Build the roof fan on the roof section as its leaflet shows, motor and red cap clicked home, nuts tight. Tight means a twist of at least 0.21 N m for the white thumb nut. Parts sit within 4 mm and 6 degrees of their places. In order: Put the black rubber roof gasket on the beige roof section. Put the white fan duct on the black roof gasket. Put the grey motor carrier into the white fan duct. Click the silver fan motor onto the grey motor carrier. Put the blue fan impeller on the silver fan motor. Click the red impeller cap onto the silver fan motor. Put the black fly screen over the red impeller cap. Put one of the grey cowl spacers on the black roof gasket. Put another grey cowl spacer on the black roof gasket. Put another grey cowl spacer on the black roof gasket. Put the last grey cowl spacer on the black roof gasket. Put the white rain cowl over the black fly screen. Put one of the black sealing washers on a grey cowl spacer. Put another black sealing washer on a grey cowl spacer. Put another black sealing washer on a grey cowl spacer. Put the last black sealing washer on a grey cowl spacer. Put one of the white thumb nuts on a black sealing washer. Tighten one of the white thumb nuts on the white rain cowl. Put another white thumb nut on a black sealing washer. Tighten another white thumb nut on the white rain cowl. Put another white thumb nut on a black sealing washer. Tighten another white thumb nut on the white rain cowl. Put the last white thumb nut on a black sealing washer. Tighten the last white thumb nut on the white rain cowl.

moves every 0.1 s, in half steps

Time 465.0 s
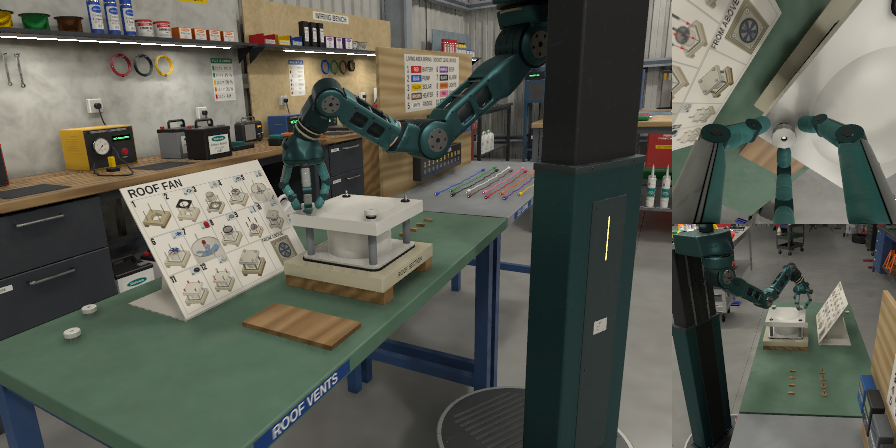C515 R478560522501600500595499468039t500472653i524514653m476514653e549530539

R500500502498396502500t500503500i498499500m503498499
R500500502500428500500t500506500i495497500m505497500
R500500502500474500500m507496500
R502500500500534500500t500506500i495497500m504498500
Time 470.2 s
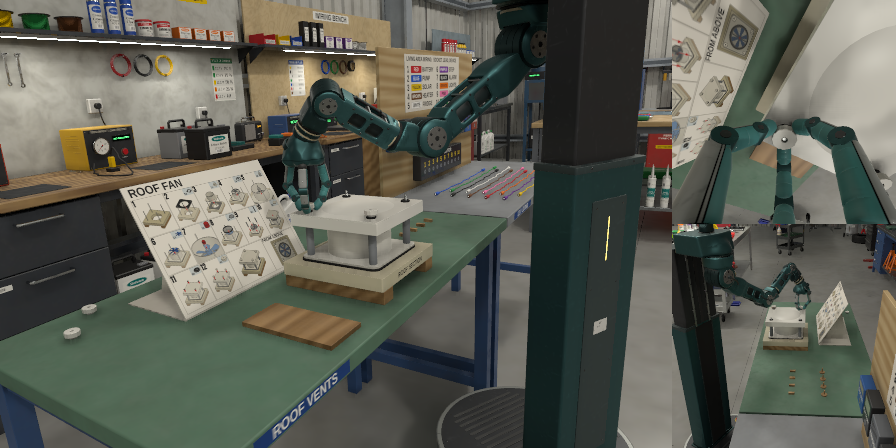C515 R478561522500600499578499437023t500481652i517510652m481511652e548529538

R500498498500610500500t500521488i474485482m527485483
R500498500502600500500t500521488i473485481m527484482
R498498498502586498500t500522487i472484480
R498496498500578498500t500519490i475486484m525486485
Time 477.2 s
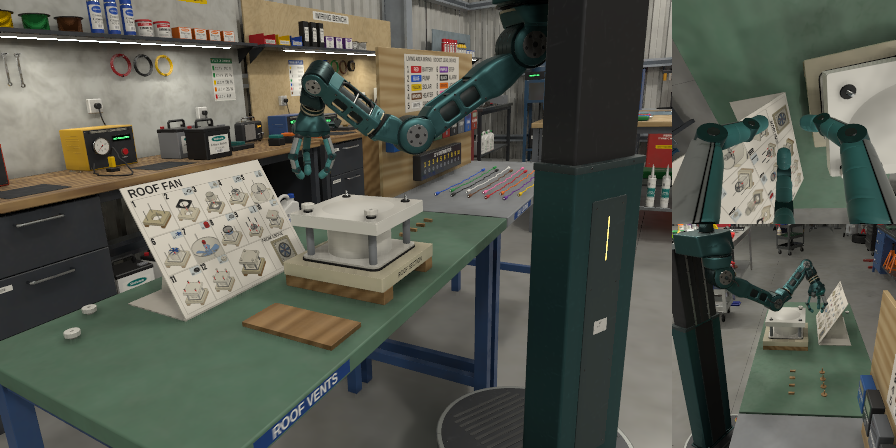C515 R479549568491600502525505403044t500470652i526515653m474515652e543529557

R522498602503508505500
R526498600503508505500
R533498598505508505500
R538500594505508505500
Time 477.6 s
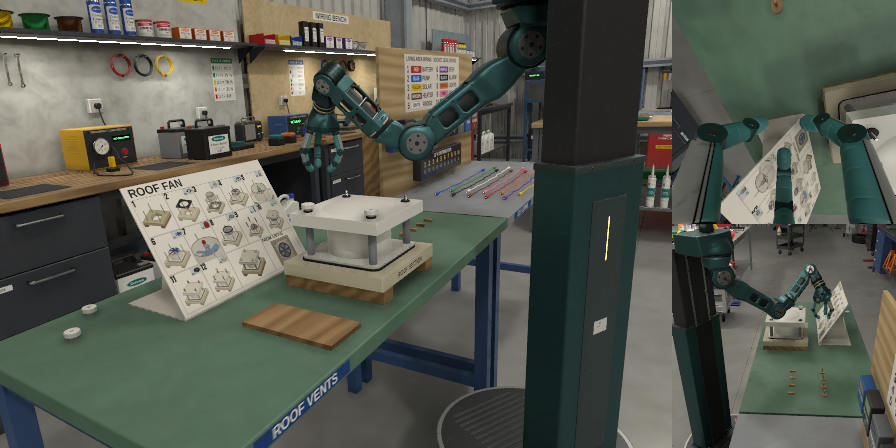C515 R485548590487599505519508402044t500470652i526515653m474515652e546535569

R542498593505508505500
R544498591505508505500
R549500590505508505500
R553498589505508505500
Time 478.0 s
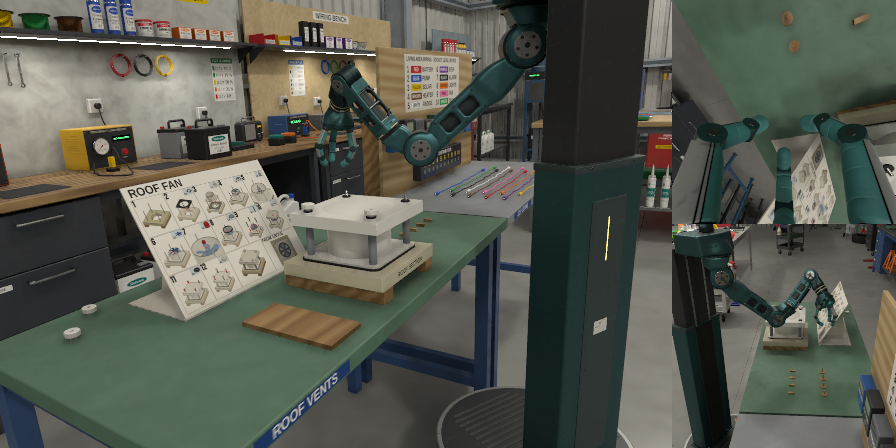C515 R494548610483598510512512401044t500470652i526515653m474515652e552540579

R557498586505510505500
R561500580505510505500
R565498579506508503500
R567498575506508503500
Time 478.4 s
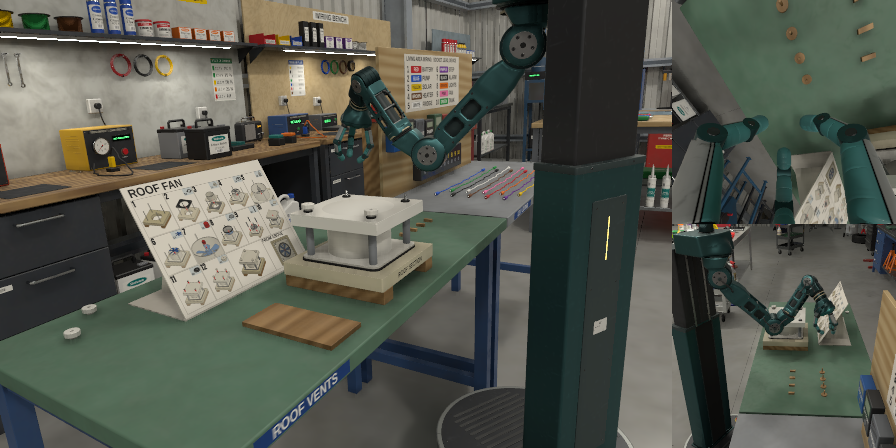C515 R508548629480597514505516401044t500470652i526515653m474515652e560545588

R572500572508510503500
R575498569508510503500
R579498565508508503500
R582498562508508501500
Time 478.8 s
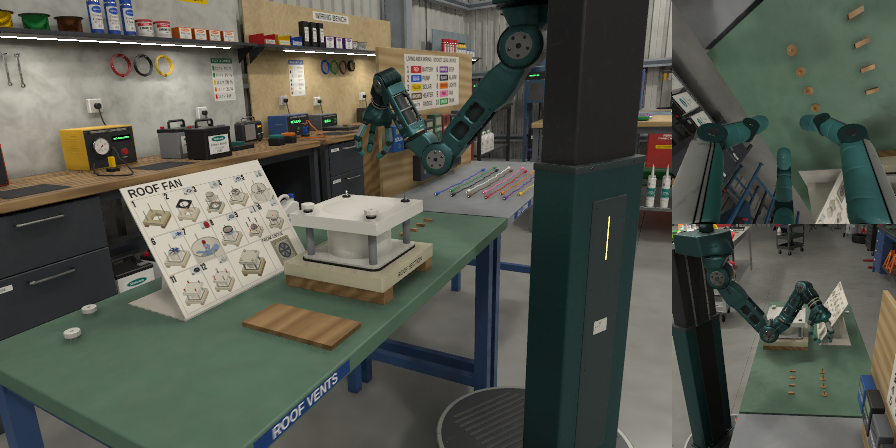C515 R524547644478595521498521402044t500470652i526515653m474515652e569549595

R578498553506510501500
R571498546506508501500
R555500534506506501500
R537500521
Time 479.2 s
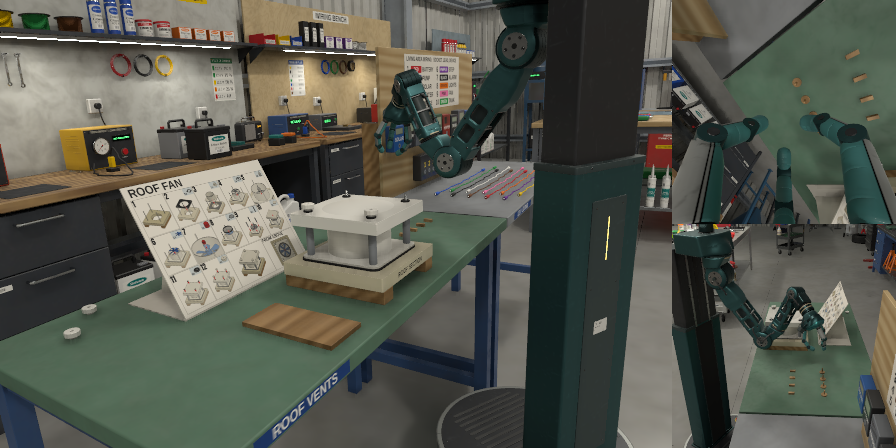C515 R540547655478594526492525403044t500470652i526515653m474515652e578552599

R519500510
R506500503500502500500
R500500500
hold
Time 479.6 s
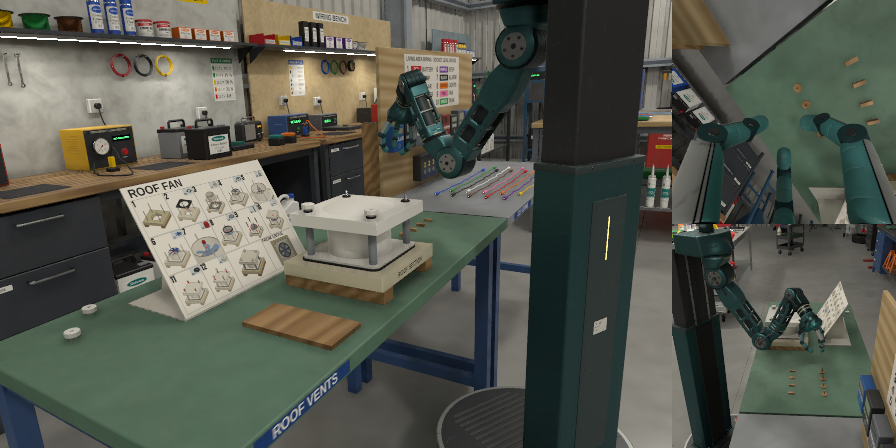C515 R542547656479594526491525404044t500470652i526515653m474515652e579553599

hold
R500494500
R500490500e500490498
R500490500e503488496
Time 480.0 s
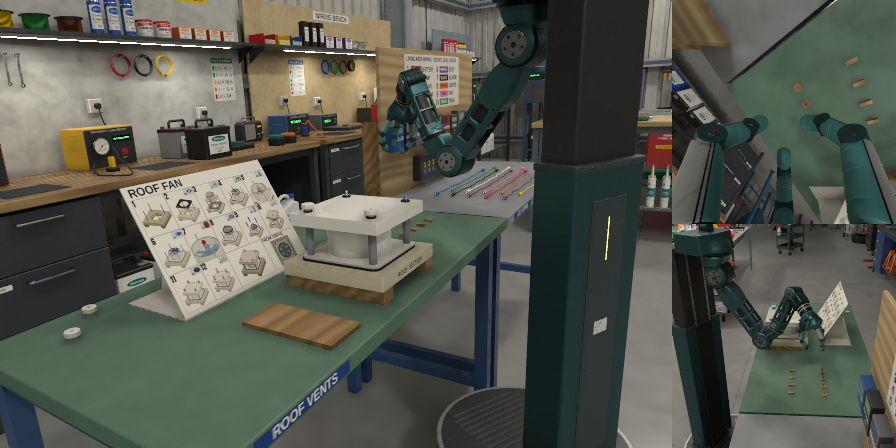C515 R542545656479594527491525404044t500470652i526515653m474515652e579552599

hold
hold
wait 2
B500500501
B500500505
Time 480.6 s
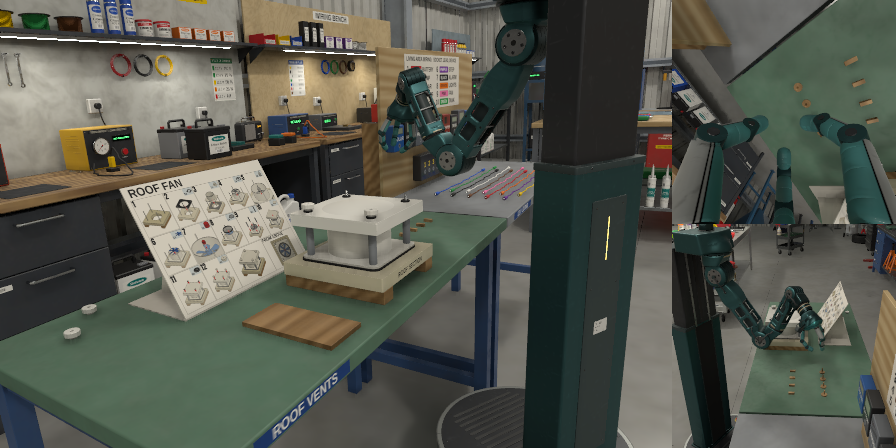C515 R542545656479594526491525404044t500470652i526515653m474515652e579551599

B499500511
B499500518
B499500525
B499500531
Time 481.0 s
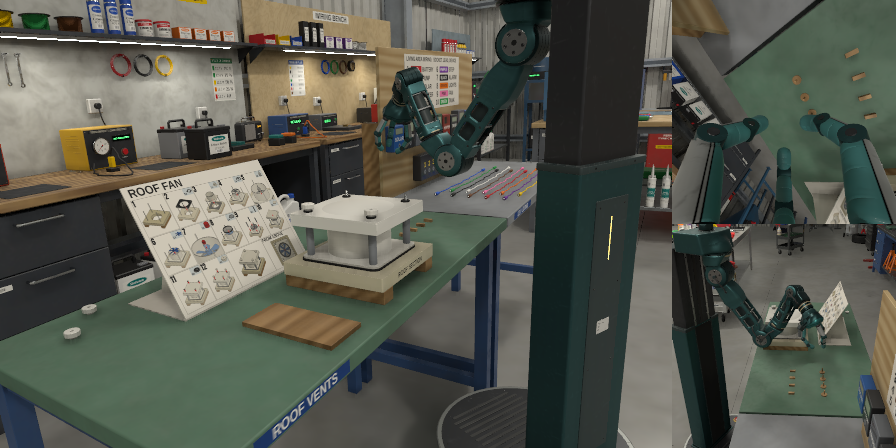C515 R537545651477594525496525403044t500470652i526515653m474515652e577551596

R498500498 B498500536
B498500541
B498500547
B497500552
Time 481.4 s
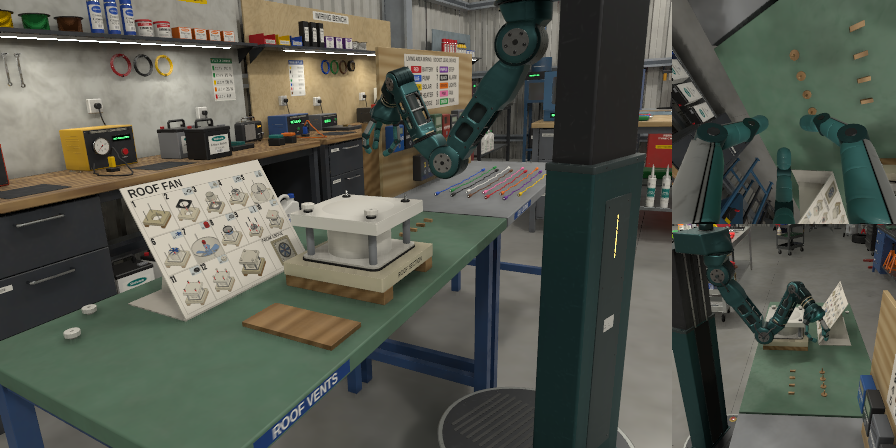C515 R525545639474594522508525404044t500470652i526515653m474515652e572551590

B497500556
B497500561
B497500566
R498500500 B497500569
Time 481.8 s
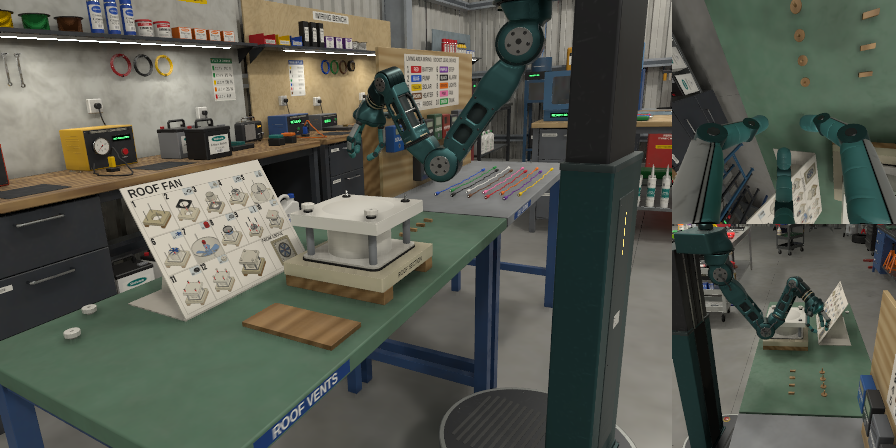C515 R511545618471594517526525407044t500470652i526515653m474515652e566551578

B496500572
B496500576
B496500578
B496500580
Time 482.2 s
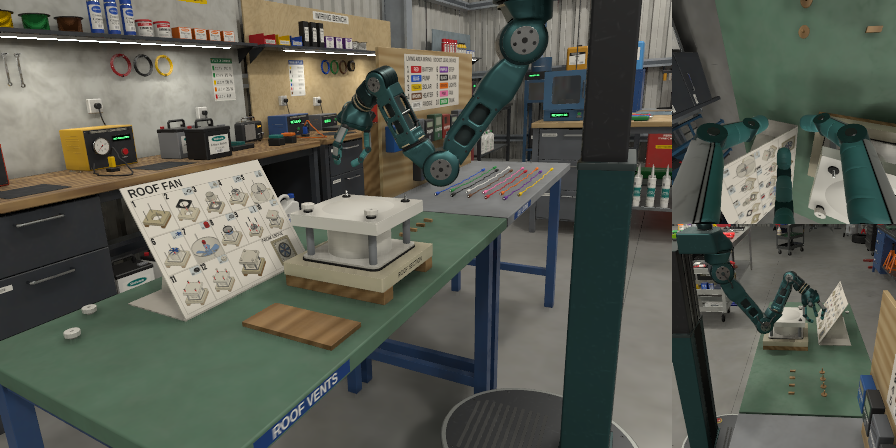C515 R499545590468594510546525415044t500470652i526515653m474515652e562551563

B496500583
B496500584
B496500585
B496500585
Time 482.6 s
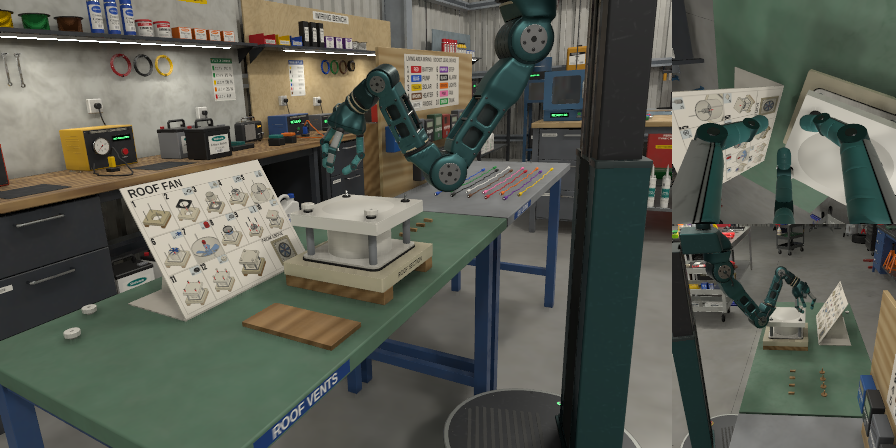C515 R494545560466594503564525427044t500470652i526515653m474515652e561551546

B496500585
R502500500500498500500 B495500584
B495500583
B496500582
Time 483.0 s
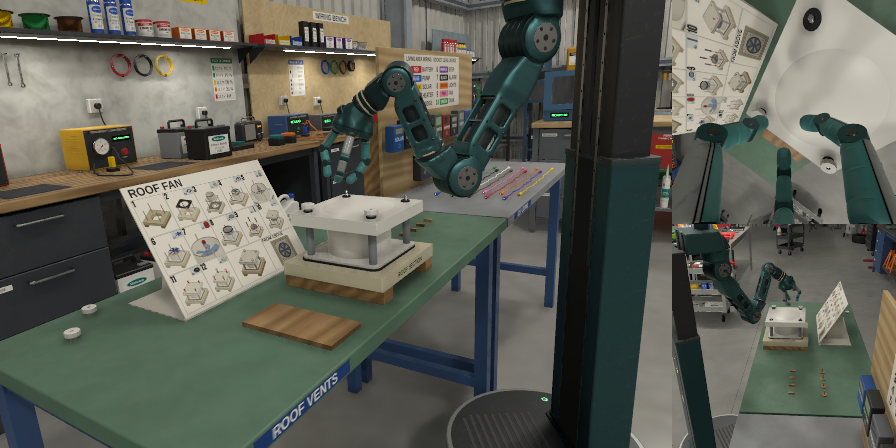C515 R498545522467594493582525449044t500470652i526515653m474515652e566551529

B496500580
B496500577
B496500574
B497500570
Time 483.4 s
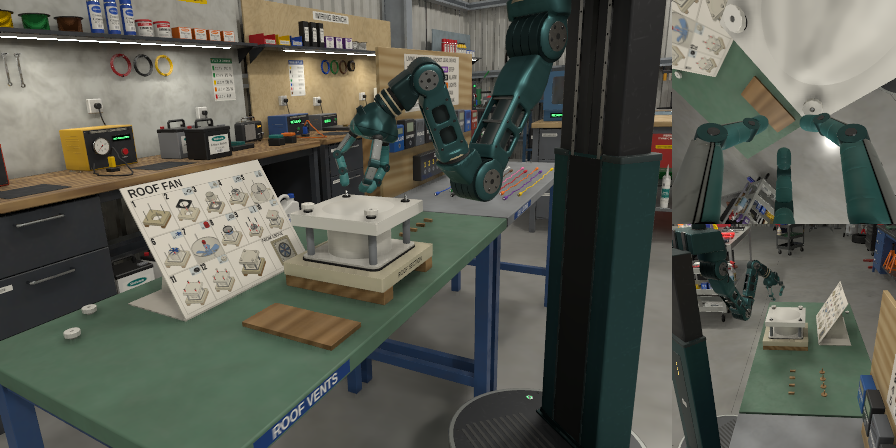C515 R509545492470594485592525470044t500470652i526515653m474515652e573551515

B497500567
B497500563
B497500558
B497500553
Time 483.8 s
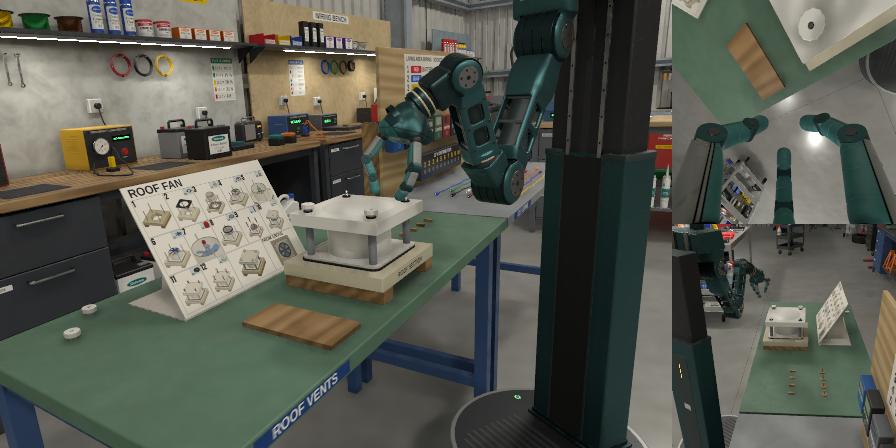C515 R523545470473594480596525488044t500470652i526515653m474515652e581551505

B497500548
B497500542
R498500502 B498500537
R498500502500502500500 B498500531
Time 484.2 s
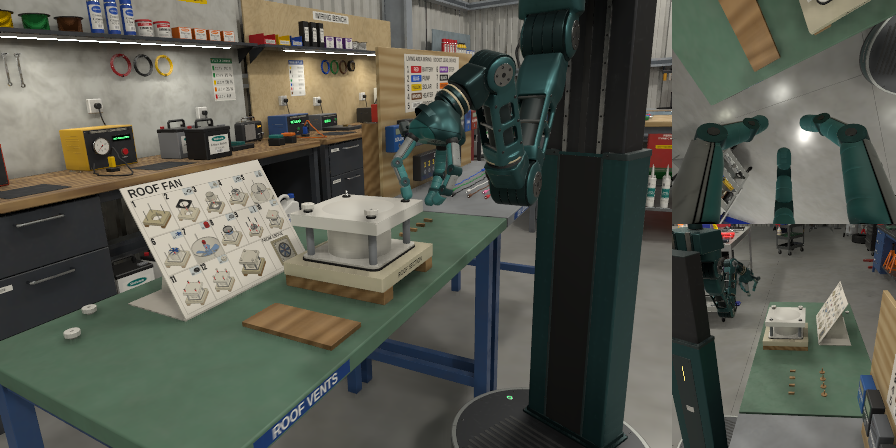C515 R534545458476594476597525500044t500470652i526515653m474515652e588551499

B499500525
B499500519
B499500513
R498500502 B499500507
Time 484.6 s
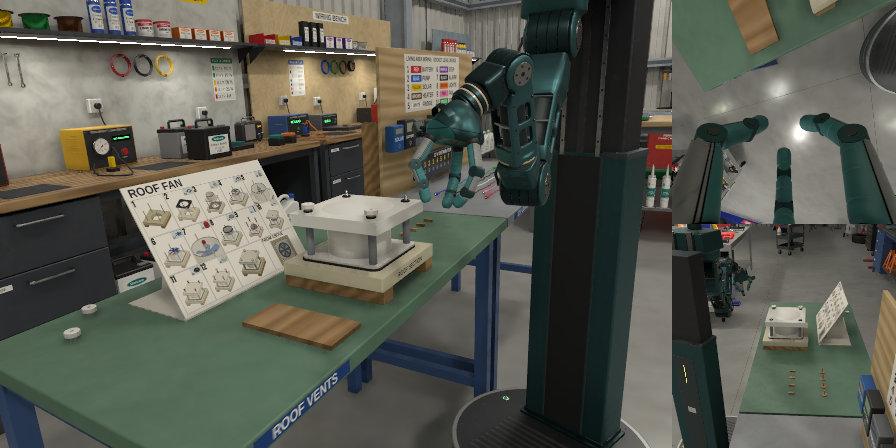C515 R541545451477594475597525506044t500470652i526515653m474515652e592551497

B502500505
B509500513
B518500527
R499502496 B527501541
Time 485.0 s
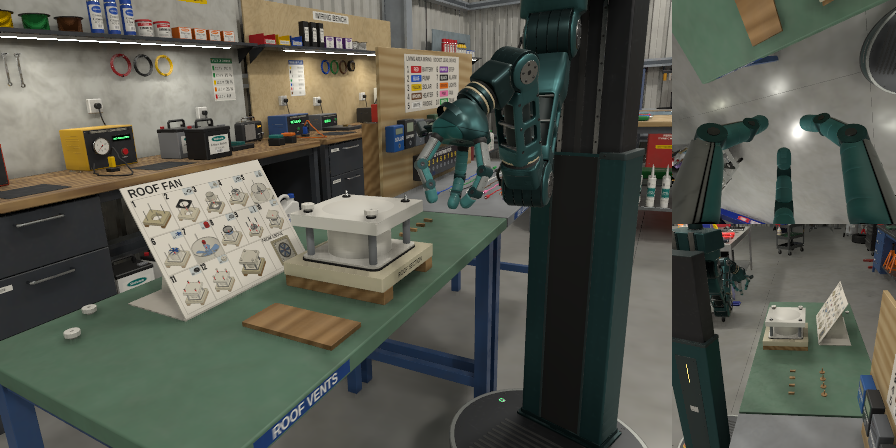C515 R543545445478594473596525511044t500470652i526515653m474515652e591551493

B535502552
R499502494 B541502561
B545503566
B547503570
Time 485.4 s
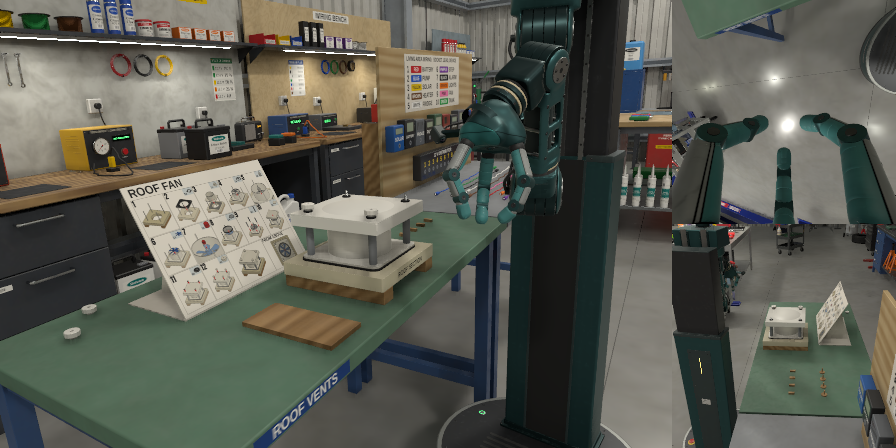C515 R551545418484594470592525529044t500470652i526515653m474515652e589551474

R502500498 B546503570
B544503567
R502500500 B540502561
B534502551
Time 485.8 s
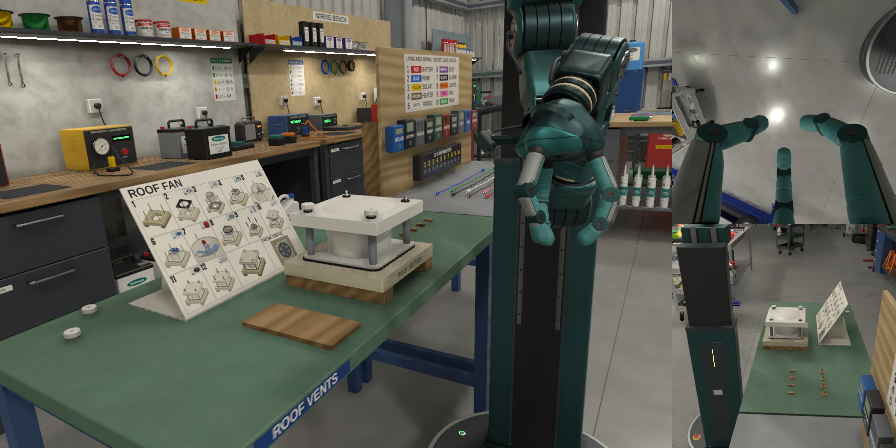C515 R565545390490594468585525547044t500470652i526515653m474515652e591551453

B526501540
B517501526
R499498506 B508501512
B504500500
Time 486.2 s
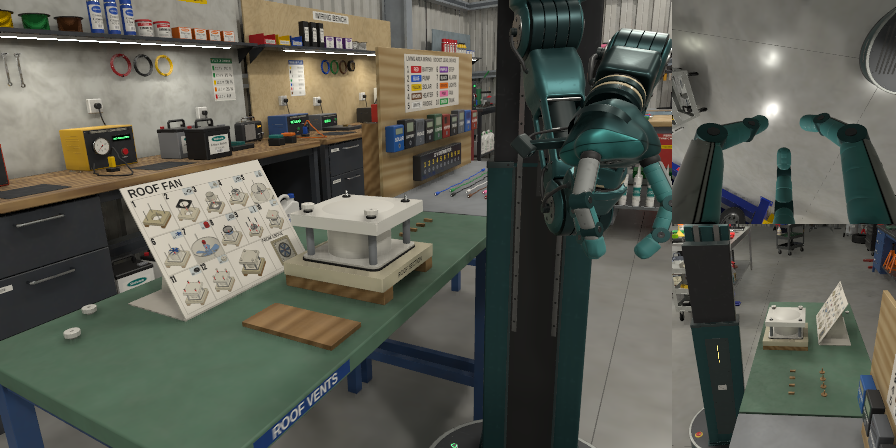C515 R572546379493594467580525554044t500470652i526515653m474515652e593551444

R499496506 B507500489
B514500480
B522500470
R495506493 B529499460
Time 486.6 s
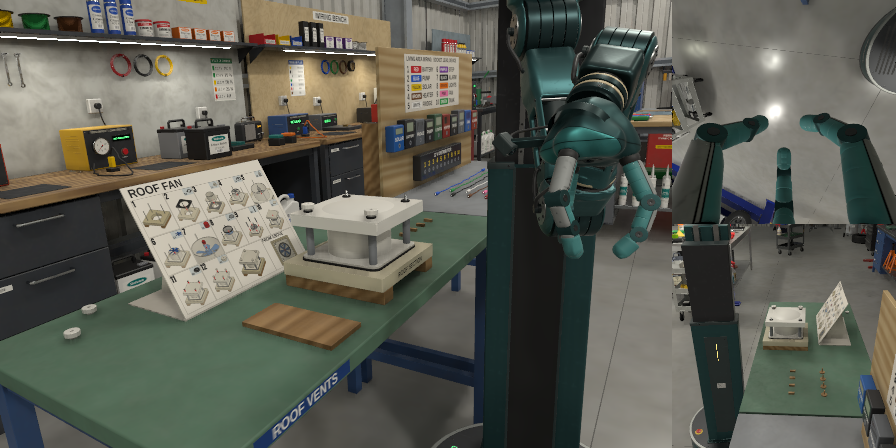C515 R566545378491594467582526551044t500470652i526515653m474515652e587551440

R495504495 B535499450
B540498444
B544498437
R496500501 B549497431
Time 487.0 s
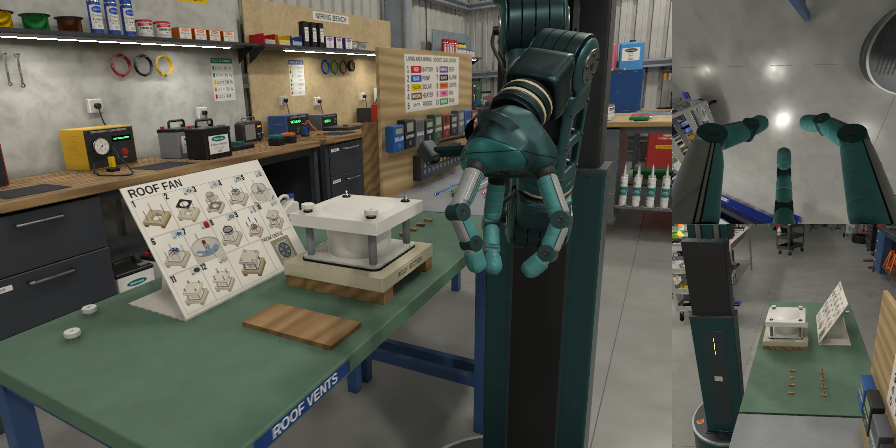C515 R535545369486594469590525536044t500470652i526515653m474515652e569551428

B553496426
B556496423
B558495421
B559495419
